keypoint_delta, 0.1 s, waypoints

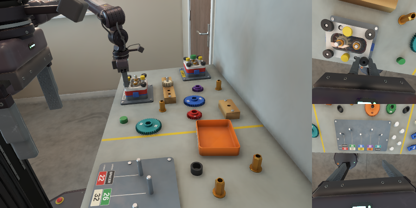R -180 156 253, 0 100 0, 14 0 -99, 110. L -171 376 887, 0 100 0, 14 0 -99, 26. Base. Camera 470, -4 49 87, 100 9 0

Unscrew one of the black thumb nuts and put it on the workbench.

R500500501501500499501500499 L500490500498499508501500491 B500500500
